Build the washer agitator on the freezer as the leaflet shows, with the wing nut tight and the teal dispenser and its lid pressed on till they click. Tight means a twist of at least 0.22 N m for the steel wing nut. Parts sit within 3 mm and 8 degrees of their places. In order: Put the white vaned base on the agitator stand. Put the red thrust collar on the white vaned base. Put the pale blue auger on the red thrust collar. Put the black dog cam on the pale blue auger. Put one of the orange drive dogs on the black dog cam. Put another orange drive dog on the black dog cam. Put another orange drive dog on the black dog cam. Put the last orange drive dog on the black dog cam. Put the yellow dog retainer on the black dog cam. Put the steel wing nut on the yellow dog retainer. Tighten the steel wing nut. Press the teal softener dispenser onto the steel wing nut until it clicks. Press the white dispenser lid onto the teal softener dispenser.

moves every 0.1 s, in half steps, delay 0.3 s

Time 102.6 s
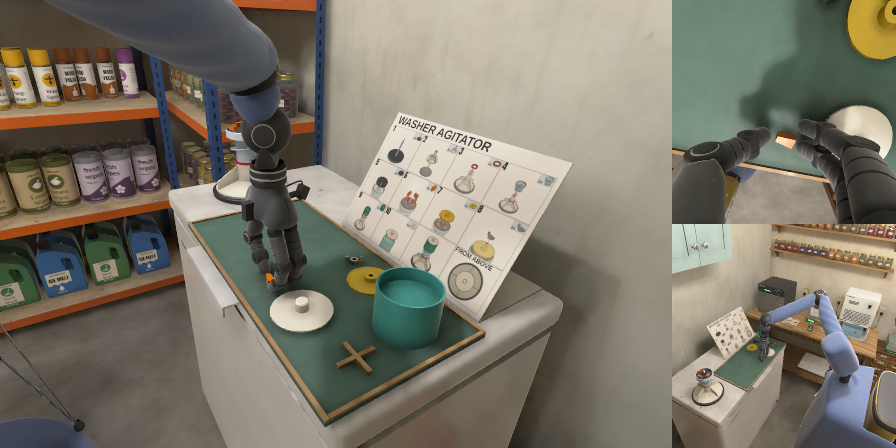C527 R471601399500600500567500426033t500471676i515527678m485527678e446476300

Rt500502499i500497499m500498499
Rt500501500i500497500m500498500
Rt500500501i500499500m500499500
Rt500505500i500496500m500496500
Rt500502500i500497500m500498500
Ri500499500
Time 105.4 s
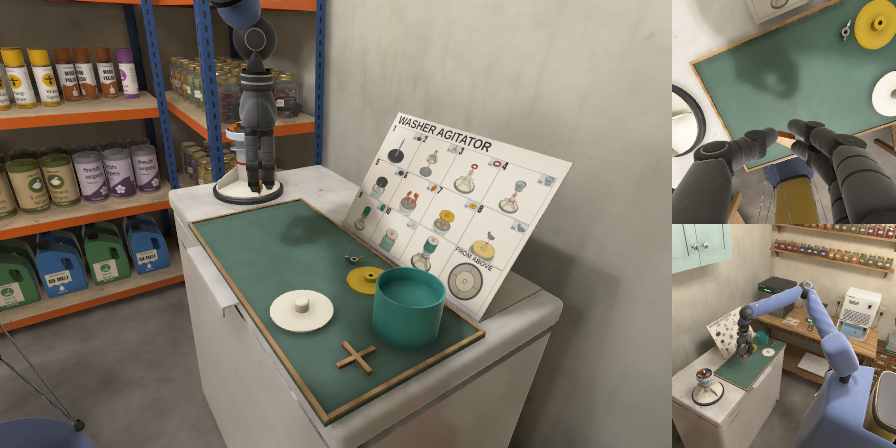C527 R460570443500600499513499401014t500480676i515513677m485520679e446458338

R475458593500532500500e484488584
R475462593500532500500e469472585
R474462594502532499500e465472587
R472460595502532499500e472488586
R474466594500532500500e472498588
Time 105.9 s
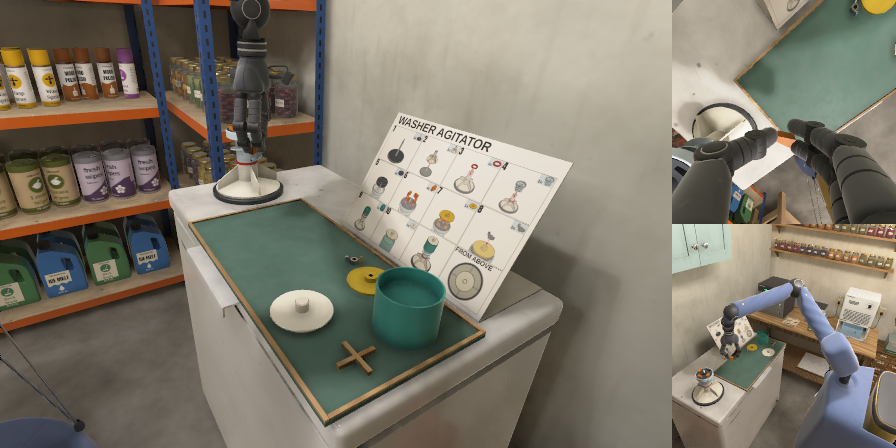C527 R454558469500600499481499402014t500480676i515513677m485520679e439449362

R475472593500530500500e458488591
R474480591502528499500e458492586
R478502569502516499500
R485526544
R494534519502500499500
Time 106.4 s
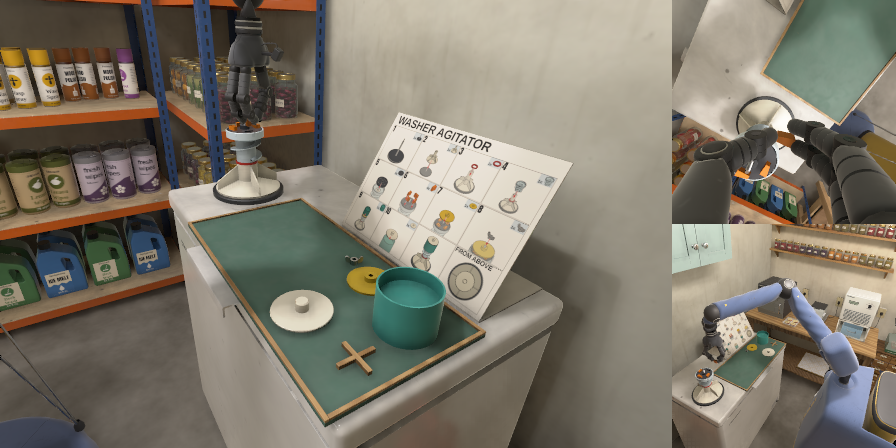C527 R447549495499600499452499413014t500480676i515513677m485520679e428443388

R498530505
R497516499
hold
hold
hold
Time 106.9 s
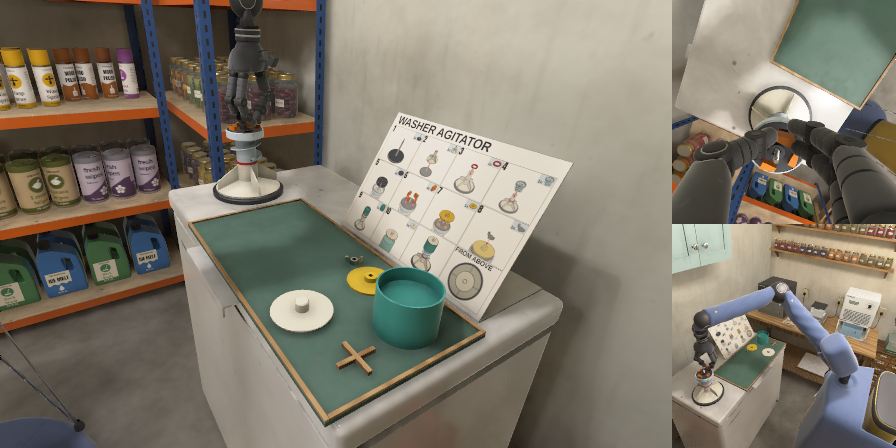C527 R445555506500600500445500416014t500480676i515513677m485520679e427447398

R497500499493502508500
R497502499488502516500
R499502503488502516500m500493497
R499502503491500512500
R499500503495500507500
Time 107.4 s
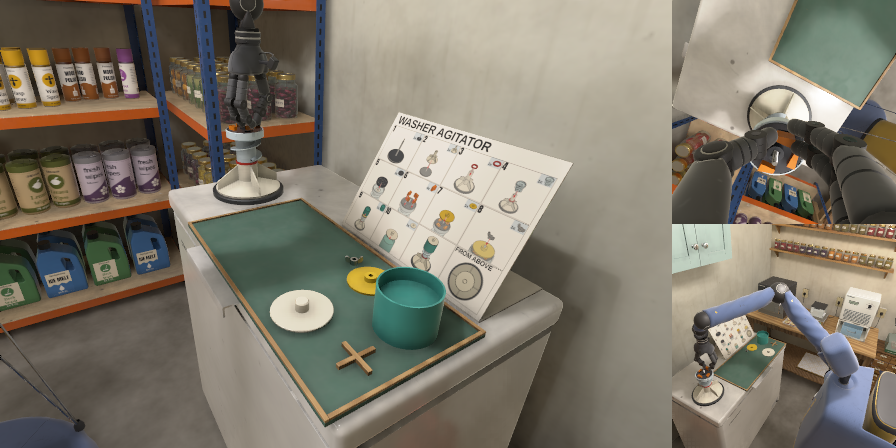C527 R444555506497600498445497417014t500480676i515513677m485520679e427448399

R496500502
R497502499
R498502501
hold
R499500503
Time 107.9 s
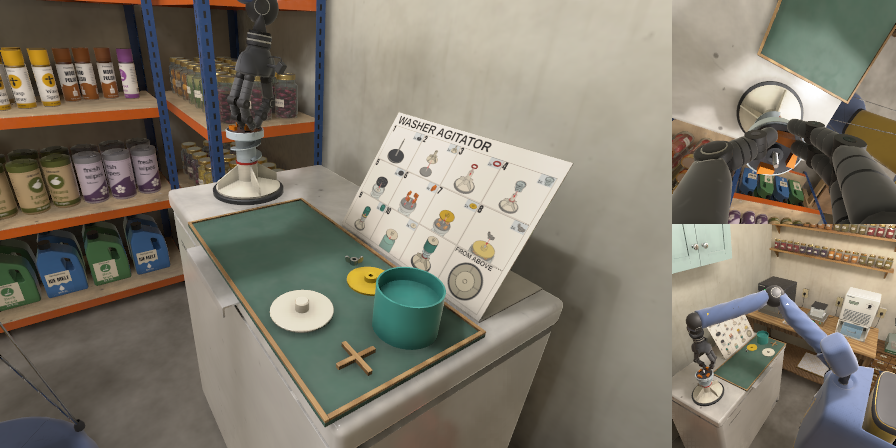C527 R445556506487599492445486418014t500480677i515513677m485520678e425450406

R501500502
R499500503501500497500
R496500502503500496500
R496500500503500494500
R495500498505500493500
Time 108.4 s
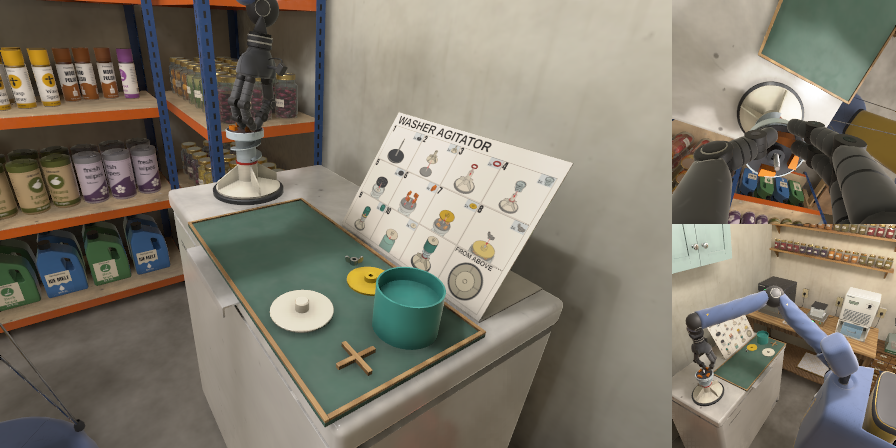C527 R445557506488599492445486418014t500480676i515513677m485520678e425451407

R492500498505500493500
R495500498
hold
hold
Rt500502500m500496499
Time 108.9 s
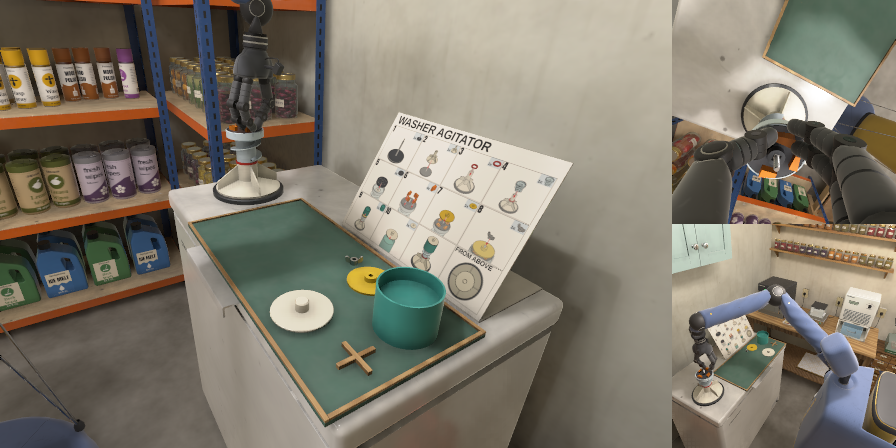C527 R445558506493600495445492417014t500480676i515513677m485520678e426450403

Rt500499500m500499500
Rt500498500i500502500m500502500
Rt500497500i500503500m500503500
Rt500496500i500505500m500504500
Rt500494500i500509500m500505499
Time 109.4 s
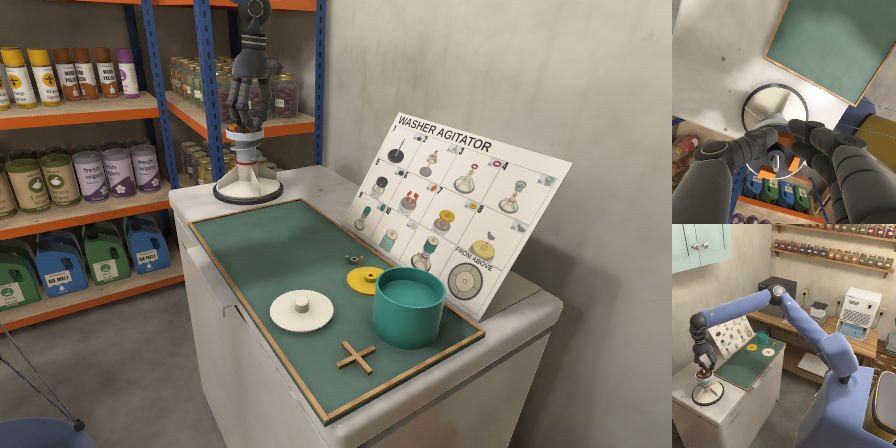C527 R445558506493600495444492417014t500480677i515513677m485520678e427450402

Rt500493500i500508501m500502500
Rt500494500i500506501
hold
Rt500497501i500502500
hold
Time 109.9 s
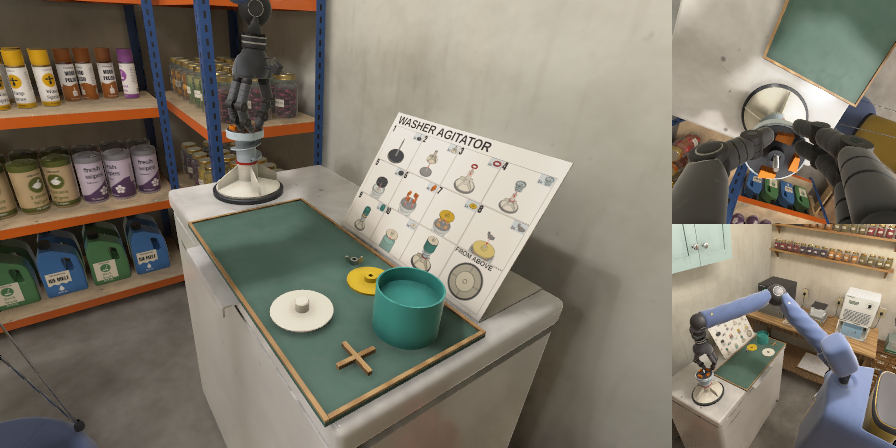C527 R445558506493600495444492417026t500474676i515521677m485525678e427450402

hold
R498490501t500499501
R498480501
R496472500t500502500
R496470500t500503499
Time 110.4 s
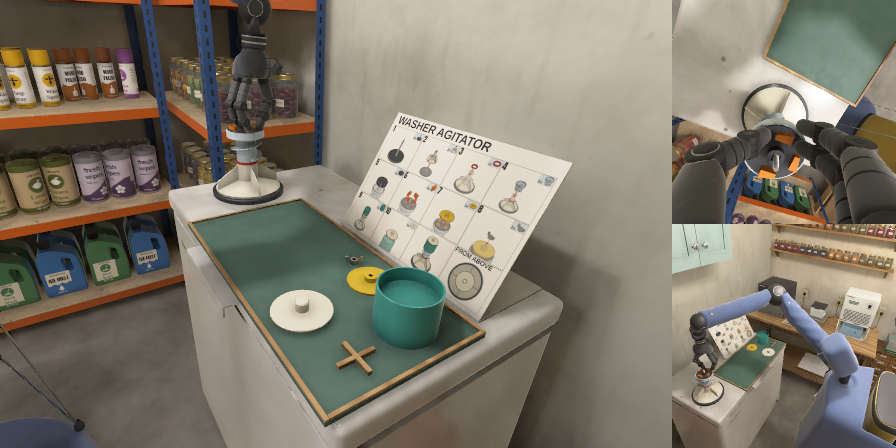C527 R445557506493600495444492417031t500471677i515525678m485525678e427450402

R496480500
hold
hold
hold
hold
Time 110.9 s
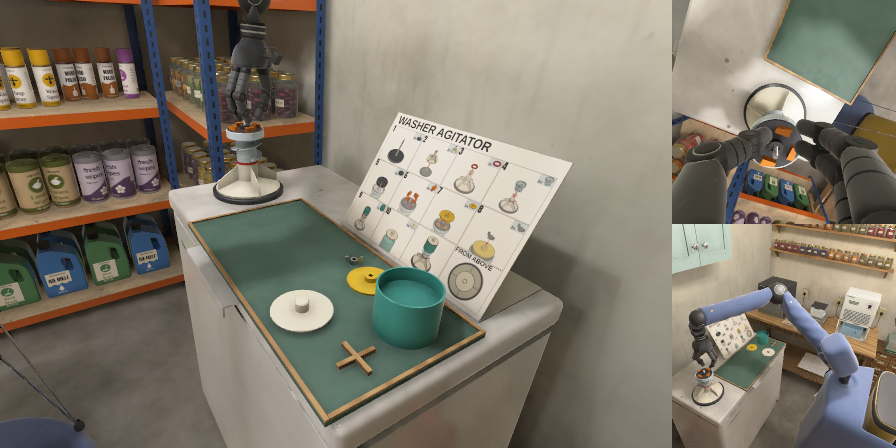C527 R445552506493600495444493417029t500473676i515525678m485525678e425447402

Rt500497502i500503502m500503501
Rt500482506i500519505m500519505
Rt500462506i500537505m500542505
R498498501t500446500i500554500m500551501
Rt500452495i500549495m500547495
Rt500471494m500529494
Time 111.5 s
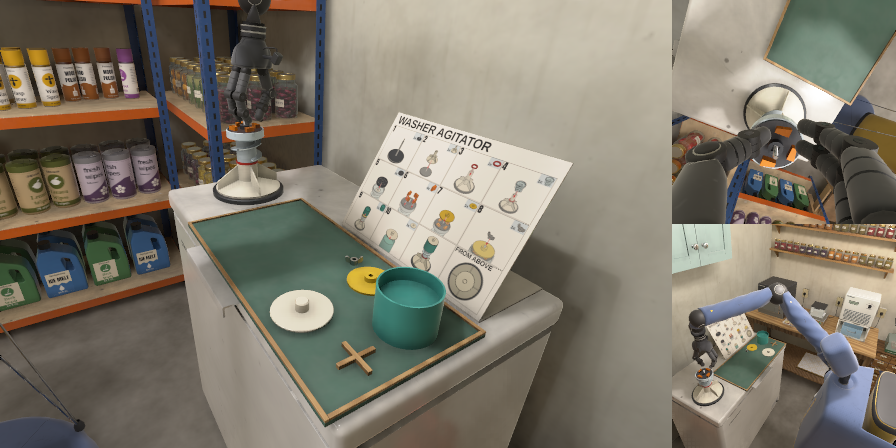C527 R445552506493600495444492417039t500468679i515530680m485530680e425447402

Rt500487496
hold
hold
R500482496t500508500i500492500m500492500
R507468487t500512500i500488500m500489500
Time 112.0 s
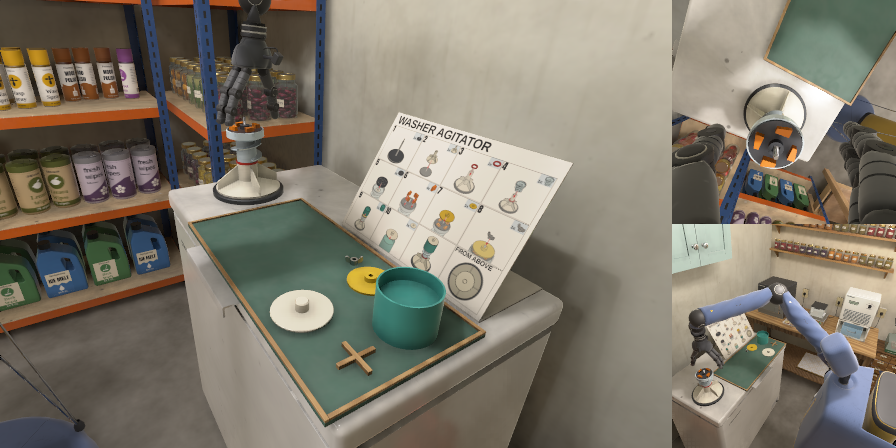C527 R445552506493600495444492417152t500410678i515589678m485589679e425447402

R520478466502498499500t500511499i500489499m500490499
R535500447501496497500t500509499i500490499m500491499e518494458
R544516435t500507500i500489500m500490500e523500454
R544520435500498500500t500506500i500487500m500489500
R544522435502496499500t500506500i500487500m500489500
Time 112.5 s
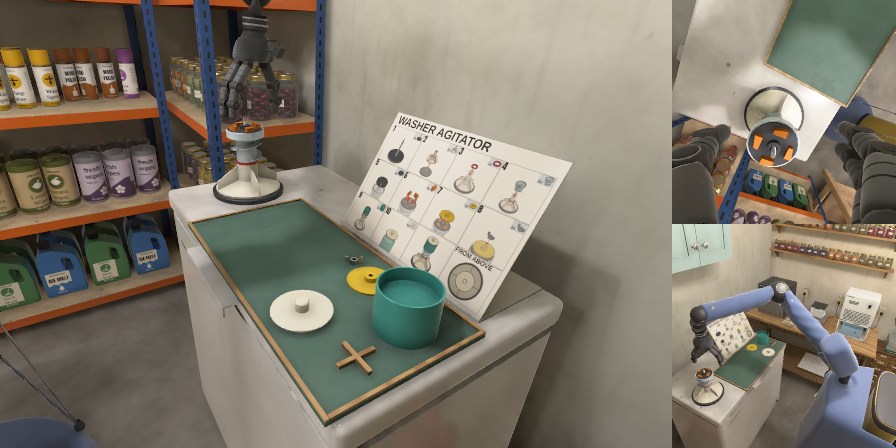C527 R447548502494600496445493417137t500419677i515579678m485579679e425445398

R544524435501496497500t500507500i500488500m500489500
R542526434t500507500i500488500m500489500
R544528435499496498500t500508500i500487500m500488500
R543528436t500508500i500488499m500489500e521512455
R543528436501498497500t500509499i500488493m500488498e522512452
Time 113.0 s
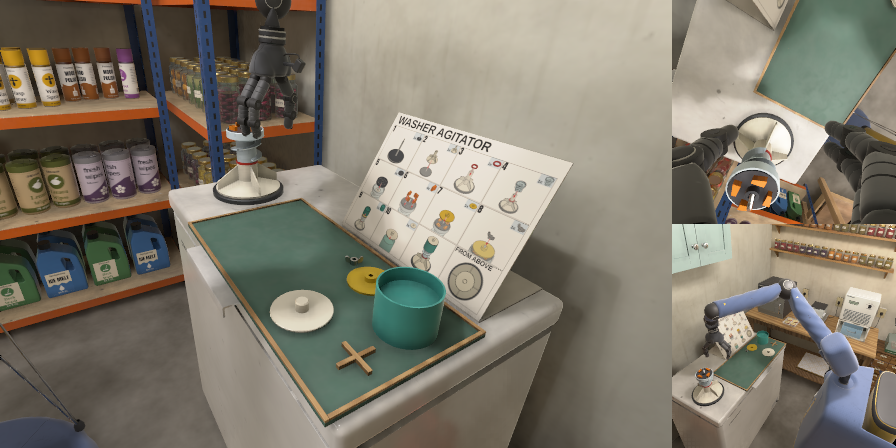C527 R461554484495600497448494415110t500429677i515561678m485564678e432446382

R543528436501496497500t500509500i500488488m500488493e521516450
R543528436t500510500i500487484m500488488e520520453
R544530435501498497500t500510500i500489488m500487484e521520455
R543530436501496497500t500511494i500490494m500489488e519520456
R543530436t500512488i500497498m500490493e528536451
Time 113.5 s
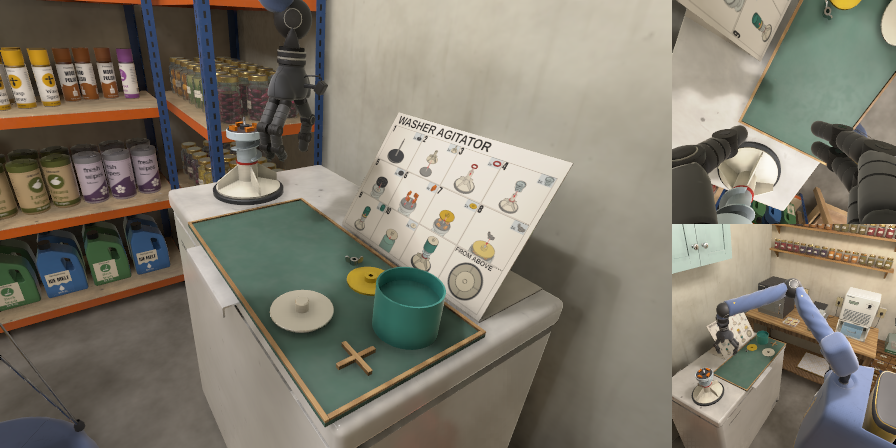C527 R474563465496600497451496413079t500442676i515541672m485546676e438449367

R543530436502498499500t500512484i500496500m500498498e534548445
R544532435501496497500t500512487i500497500m500496500e525540450
R543532436t500509493e517530459
R541532437499498498500t500507497e515526460
R542530439501496497500t500499503i500498499m500498499e517530459
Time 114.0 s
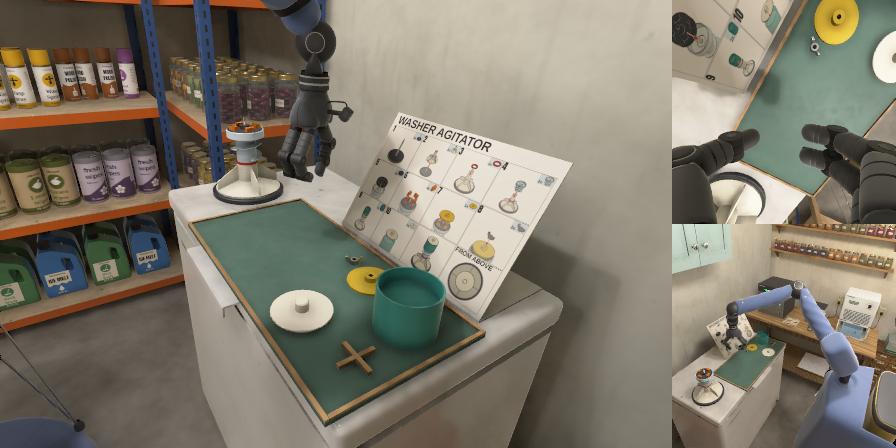C527 R487572447497600498453497412046t500460666i515529660m485529660e445456351

R545532437501496497500t500503501i500492497m500492497e522548449
R544534435t500501500i500501500m500499500e522550452
R543536436501498497500t500504498i500502501m500501501
R542534439501496497500
R539534438e513544461
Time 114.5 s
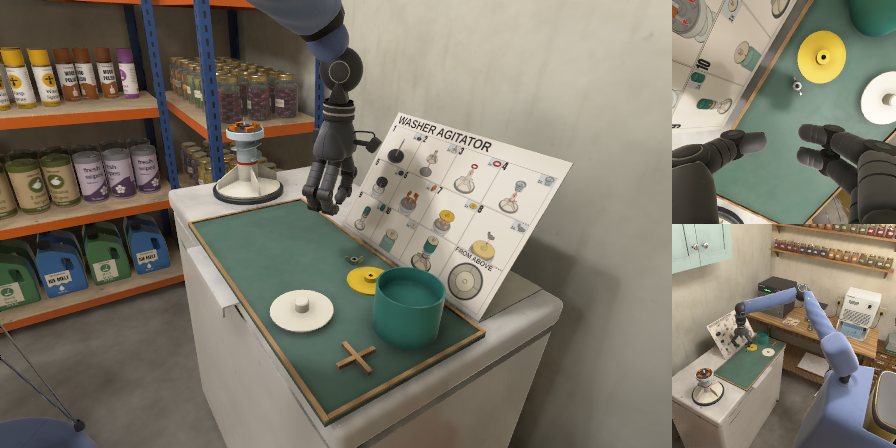C527 R500582429498600499456498410034t500468660i515525659m485525659e449465337

R540534440501498497500e516554457
R537532446501498497500e513546466
R528528455e509530479
R519520472
R509514484
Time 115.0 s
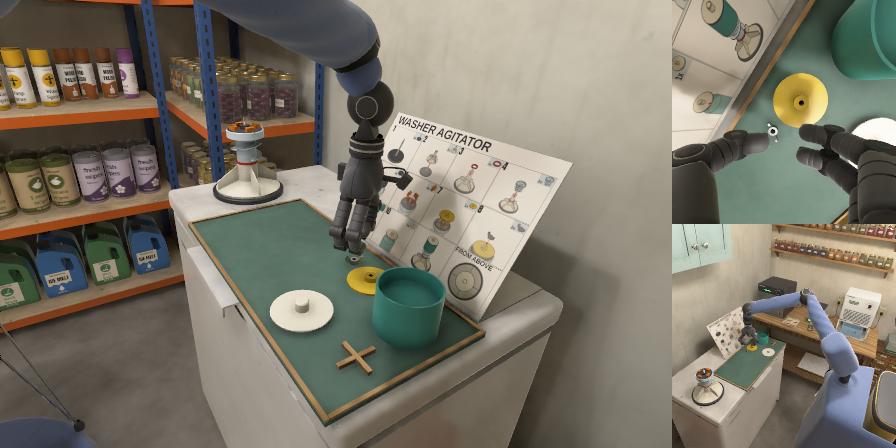C527 R512593411499600500459500409031t500472659i515526660m485526660e452475324

R502506492
hold
hold
hold
R496510502
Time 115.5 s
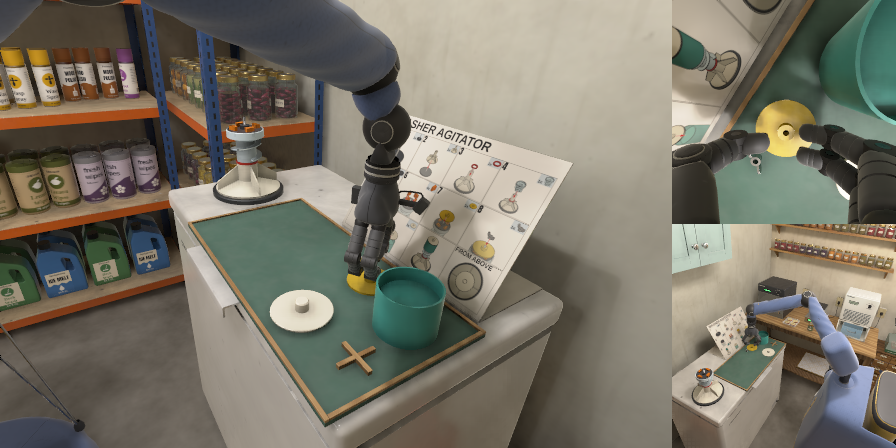C527 R517599404500600500459500409031t500472658i515526660m485526660e453480320

R496522502
R498526501e511534499
R498524501e512544493
R497518499e509532495
R497508499e506520499
Re504510503
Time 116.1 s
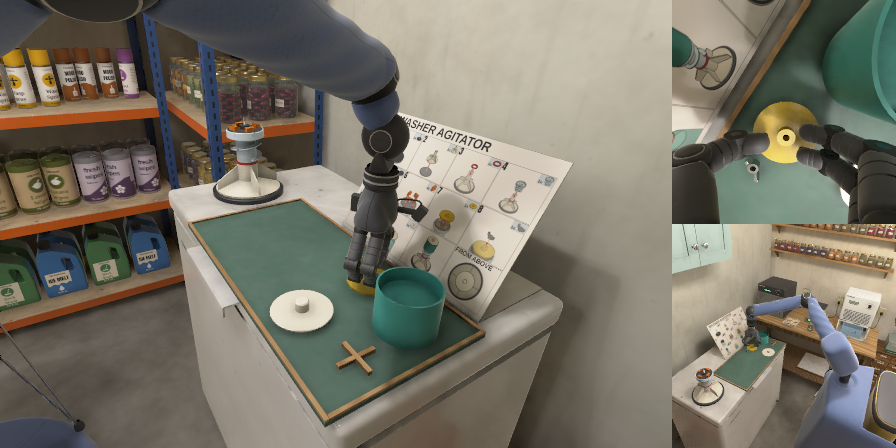C527 R517603404500600500459500409031t500472658i515526660m485526660e455483320

hold
R498500501
Rt500504500i500497500m500497500
Rt500505500i500496500m500496500
Rm500496500
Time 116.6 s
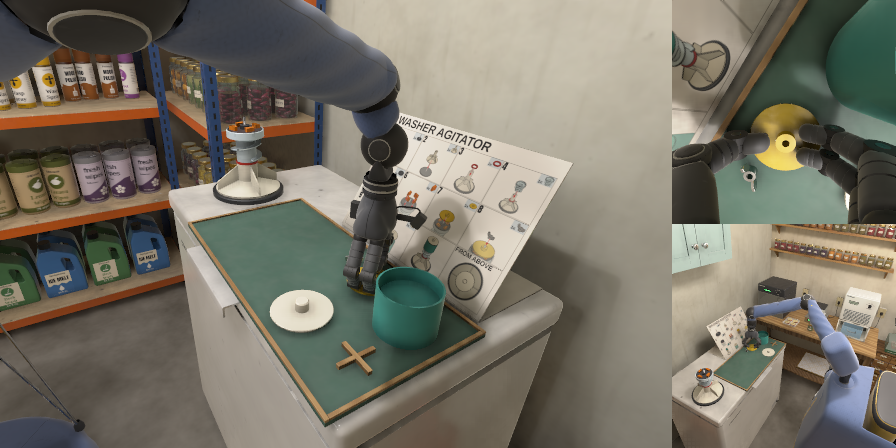C527 R517606404500600500459500409031t500472658i515526660m485526660e456487319

Ri500496501m500496501
Rt500502501i500496501m500496501
Rt500503501i500496501m500496501
Rt500503500i500495500m500495500
Rt500504500i500495500m500495500
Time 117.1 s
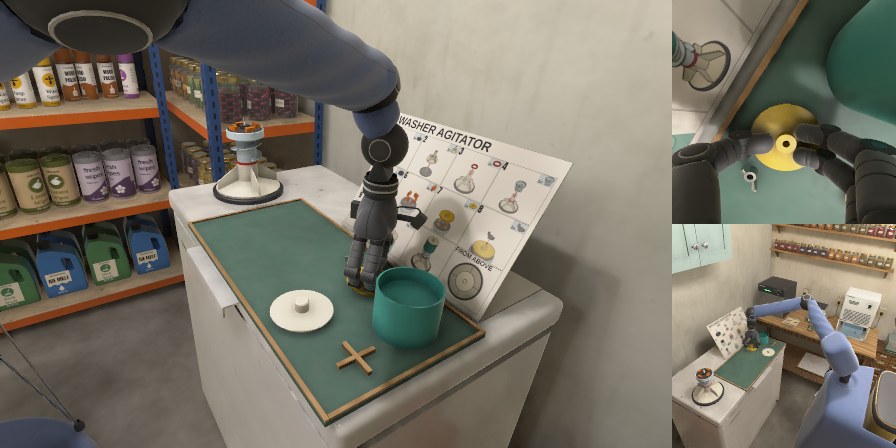C527 R517606404500600500459500409022t500477658i515521660m485521660e456487319

Rt500504500i500495500m500499500
Rt500499500i500499500m500501500
Rt500500499m500498499
Rt500502498i500498498m500497498
Ri500499499m500497499
Ri500498499
Ri500498500
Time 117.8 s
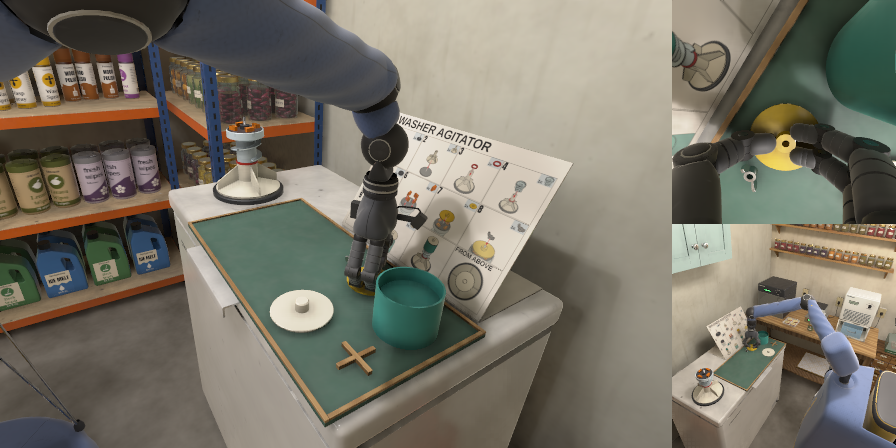C527 R517606404500600500459500409014t500480658i515516660m485517660e456487319

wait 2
R496474502502502499500
R495444507502506499500
R484420520500512500500
R470410537498518501500
R460414551498522501500
R455424561500522500500e491458539
R450430568500520500500e485440552
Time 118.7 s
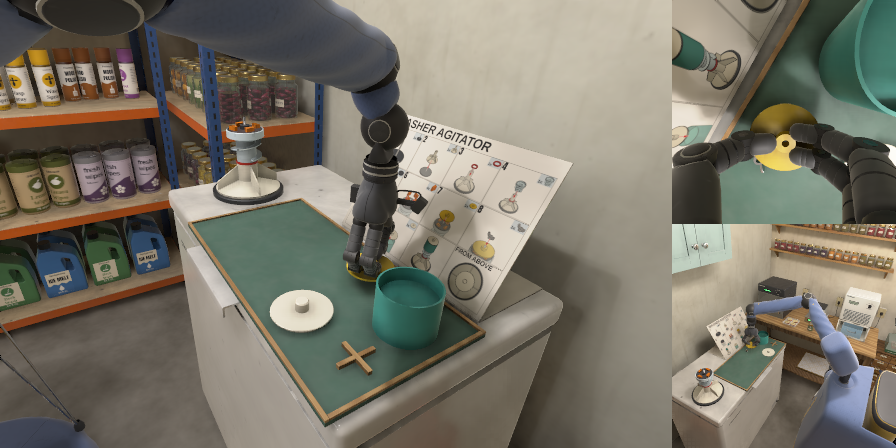C527 R516596406500600501455501411014t500480658i515516660m485517660e454483319

R449436569498520501500e487450555
R446442572498522501500e490464553
R444450573501522502500e486456558
R443452576501520502500e484458559
R442454577500520500500e490476558
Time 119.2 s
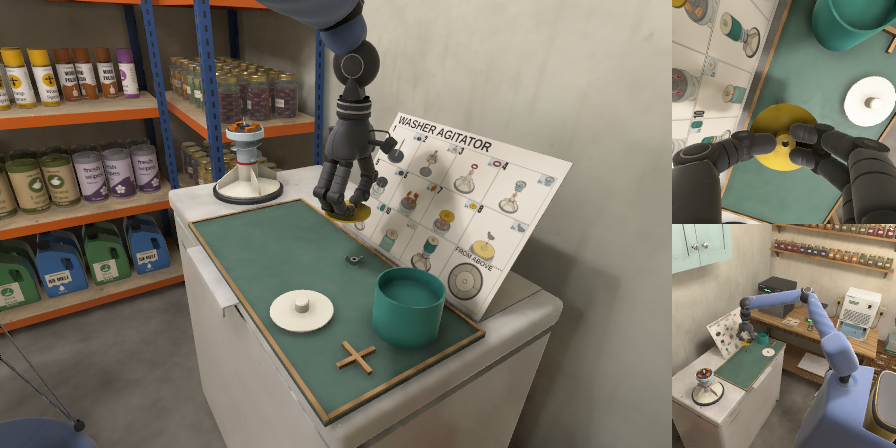C527 R504576422501600500437500422014t500480658i515516660m485517660e450469329

R440458578500520500500e485470560
R440460578501520502500e478460564
R441462580501520502500e482472564
R441464580500520500500
R441466580500522500500e482480567
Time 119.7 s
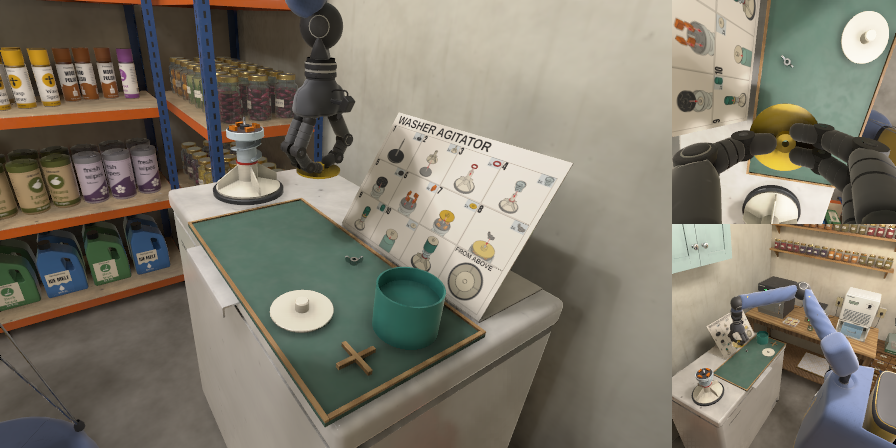C527 R489564443501600500422500437014t500480658i515516660m485517660e445457344

R438468583501522502500e472468570
R437470582501520502500e476480570
R437472582500520500500e483496566
R437476582500520500500e481496570
R438478583500520500500e467480573
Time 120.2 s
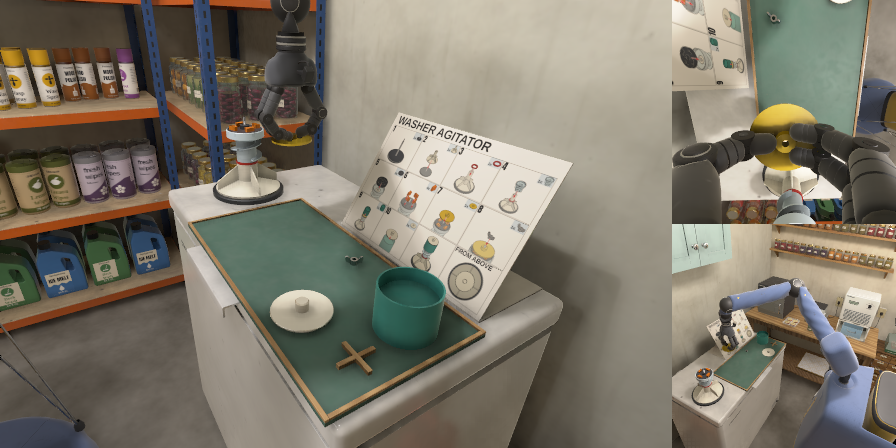C527 R473555466500600499411500455014t500480658i515516660m485517660e438448363

R437480582500520500500e465484574
R436480583501520502500e473498572
R437488584501522502500e478510573
R438494583502520499500e476512574
R442504577502514499500e466502571
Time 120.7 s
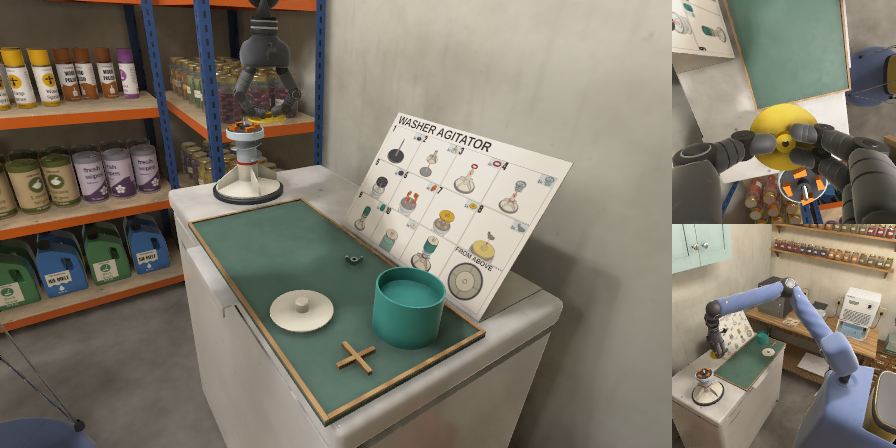C527 R456548489501600499404500473014t500480658i515516660m485517660e430443383

R450512563500508500500e467500561
R468518538500504500500e489512538
R486524517e507520517
R497516504e509516504
R497504499
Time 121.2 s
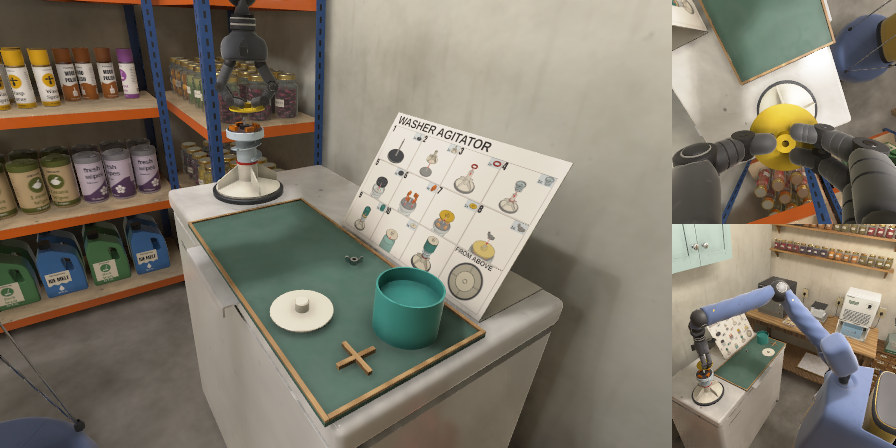C527 R440549511500600499401500489014t500480658i515516660m485517660e421443403

Rt500502500i500498498m500497499
hold
hold
R498498501
Ri500498499m500498499
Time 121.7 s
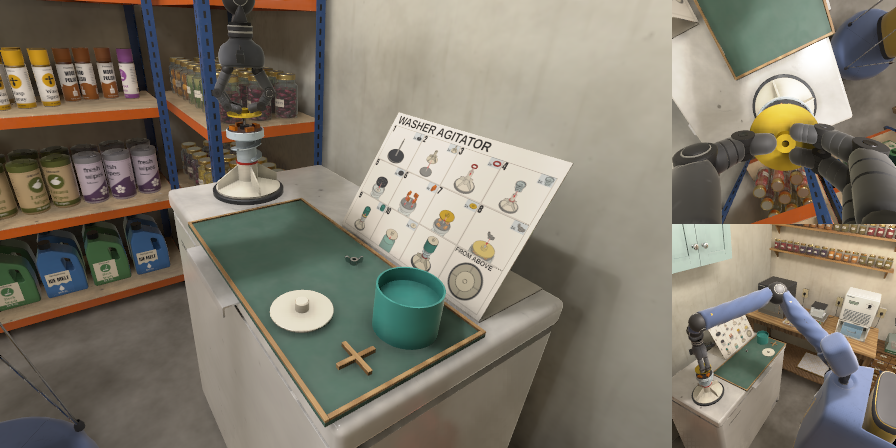C527 R439552513500600499401500489014t500480658i515516660m485517660e421445404

R498498501t500502499
hold
hold
R496502500
R496506500
R496506500
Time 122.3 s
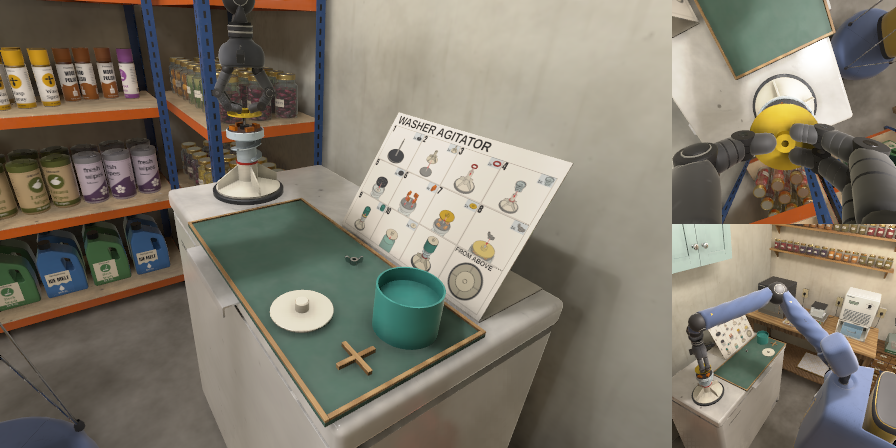C527 R439552513500600499401500489014t500480659i515516659m485517660e421445405

R496506500
R496508500
R496510500
R498514501
R498520501
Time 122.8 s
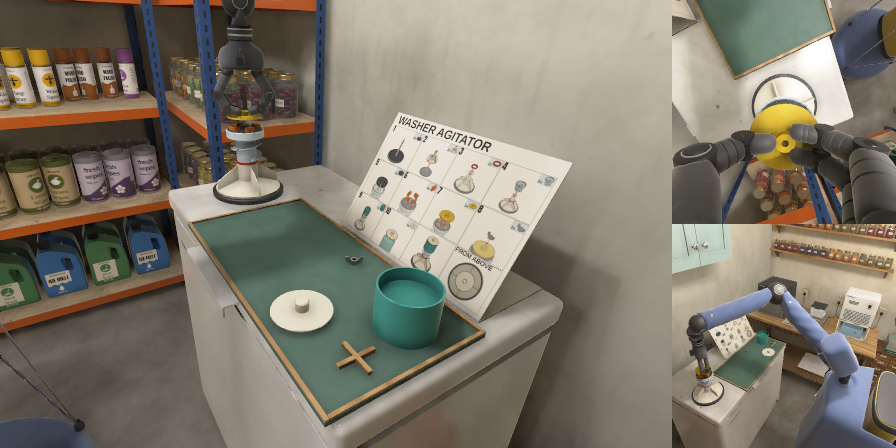C527 R439554513500600499401500489014t500480659i515516659m485517660e422446405

R496518500
R496512500
hold
hold
R498498501t500501500i500499500m500499500
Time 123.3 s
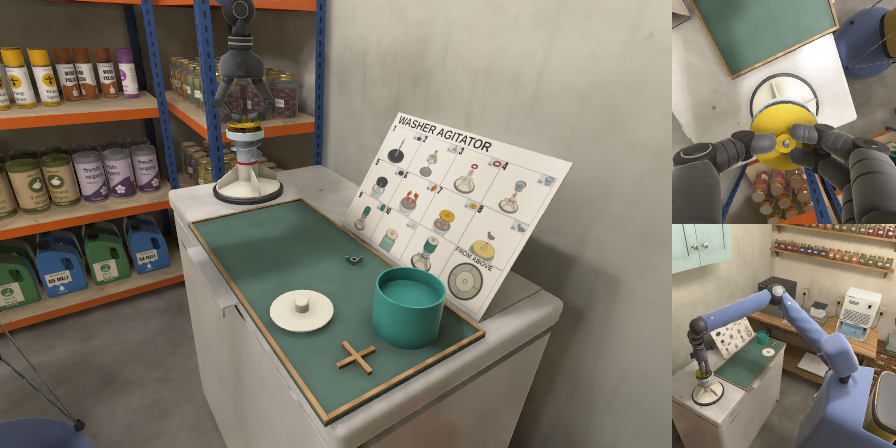C527 R439559513500600499401500489014t500480659i515516659m485517660e424449405

R498494501t500501500i500500501m500499500
Rt500498500i500502500m500502500
Rt500497500i500503500m500503500
Rt500496499i500504499m500504499
Rt500496500i500507500m500506500
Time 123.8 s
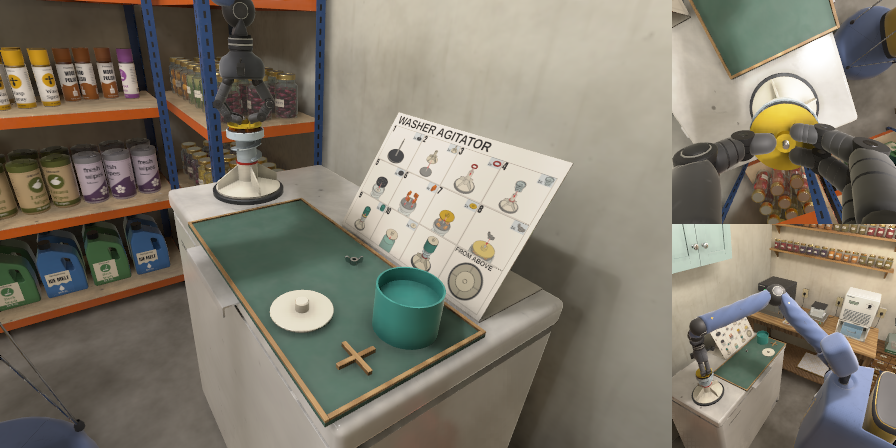C527 R439559513500600499401500489014t500479659i515516660m485517660e424449405

hold
hold
hold
hold
hold
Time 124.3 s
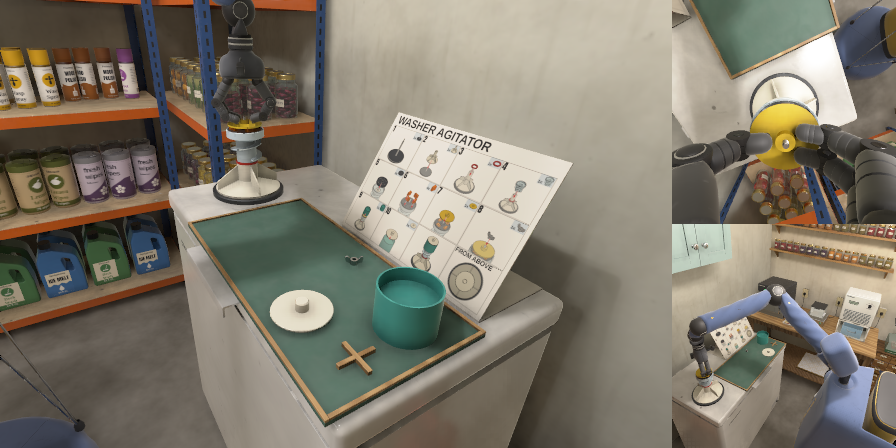C527 R439559513500600499401500489026t500475658i515523660m485524660e424449405

hold
hold
R496498500
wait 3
R496470500
R500446496500498500500
R514446476500486500500e488470477
R532464453500474500500e497470461
R548488433500468500500e513482445
